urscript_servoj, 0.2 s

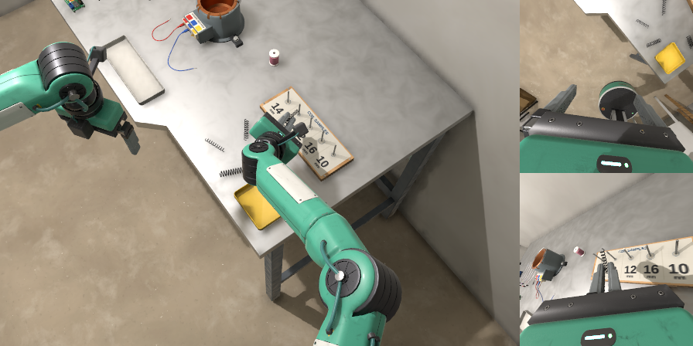R joints 98 1 -128 62 -138 46 130, 870 9 102, 87 -1 -50, -25 -88 -41, 7. L joints 114 49 -98 94 -74 98 -134, 601 289 294, 0 0 -100, 0 -100 0, 110. Torso joints 576. Camera 277 -171 1131, 39 17 -91, 36 -93 -2
servoj([1.7031, 0.0146, -2.2256, 1.0872, -2.4078, 0.7979, 2.2720]) # right
rq_move(238) # right
servoj([1.9841, 0.8474, -1.7141, 1.6468, -1.2884, 1.7163, -2.3408]) # left
rq_move(0) # left
set_torso([0.576])

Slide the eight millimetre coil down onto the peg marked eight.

servoj([1.6907, -0.0290, -2.2899, 1.0566, -2.5341, 0.8386, 2.2155]) # right
rq_move(244) # right
servoj([1.9843, 0.8465, -1.7139, 1.6462, -1.2881, 1.7165, -2.3406]) # left
